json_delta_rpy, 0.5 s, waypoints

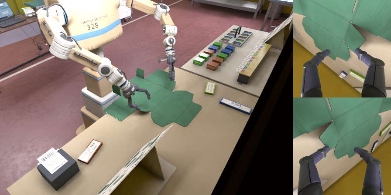R 551 -149 79, 42 42 -81, 26 79 55, 66, tips 0 -42 145, 0 40 147. L 549 156 79, 43 -40 -81, -27 79 -54, 67, tips 0 42 146, 0 -41 147. Base. Camera 1100 -811 831, -48 60 -64, 79 62 -1

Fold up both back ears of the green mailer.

{"right": {"position": {"x": -0.5, "y": -23.5, "z": 0.3}, "rotation": {"roll": 9.0, "pitch": 2.5, "yaw": -1.7}, "grip": 0.46, "thumb": {"thumb_x": 0.0, "thumb_y": 7.6, "thumb_z": 0.1}, "index": {"index_x": 0.0, "index_y": -0.2, "index_z": 0.2}}, "left": {"position": {"x": -3.9, "y": -12.0, "z": 4.1}, "rotation": {"roll": -8.3, "pitch": 3.0, "yaw": 1.2}, "grip": 0.46, "thumb": {"thumb_x": 0.0, "thumb_y": -8.8, "thumb_z": -0.6}, "index": {"index_x": 0.0, "index_y": -0.2, "index_z": 0.0}}, "base": {"forward": 0.1, "left": -0.1, "turn_left": 0.0}}
